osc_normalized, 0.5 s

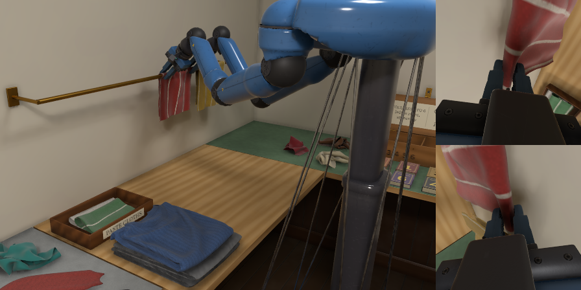R 762 -296 477, 71 1 -71, 71 1 71, 19. L 760 -116 476, 70 1 -71, -71 -1 -70, 18. Base. Camera -355 1206 769, 51 -79 -33, -84 -55 2

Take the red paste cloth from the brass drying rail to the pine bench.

[-0.028, 0.007, 0.022, -0.002, -0.006, -0.011, 0.68, -0.023, 0.002, 0.022, -0.004, 0.004, 0.001, 0.67, 0.000, 0.000, 0.000]
